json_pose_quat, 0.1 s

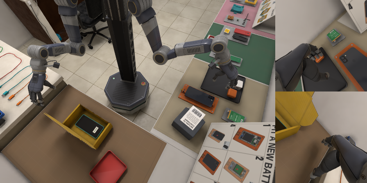R 570 -206 966, 14 0 -99, 99 0 14, 96, tips 15 -12 123, 21 106 124, 4 106 125, -13 107 122, -28 104 102. L 279 717 955, 0 -1 -100, -42 -91 0, 58, tips 15 -10 124, 21 -83 126, 4 -83 125, -12 -84 122, -28 -86 109. Base. Camera 809 401 1639, -48 -16 -86, -24 97 -5
{"right": {"position": [0.570, -0.206, 0.966], "rotation": [0.052, 0.705, 0.706, 0.049], "gripper": 0.096, "thumb": [0.015, -0.012, 0.123], "index": [0.021, 0.106, 0.124], "middle": [0.004, 0.106, 0.125], "ring": [-0.013, 0.107, 0.122], "little": [-0.028, 0.104, 0.102]}, "left": {"position": [0.279, 0.717, 0.955], "rotation": [0.003, 0.976, -0.216, 0.002], "gripper": 0.058, "thumb": [0.015, -0.010, 0.124], "index": [0.021, -0.083, 0.126], "middle": [0.004, -0.083, 0.125], "ring": [-0.012, -0.084, 0.122], "little": [-0.028, -0.086, 0.109]}, "base": [0.000, 0.000, 0.000]}

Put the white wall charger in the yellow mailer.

{"left": {"position": [0.254, 0.763, 0.947], "rotation": [-0.001, 0.986, -0.169, 0.001]}}
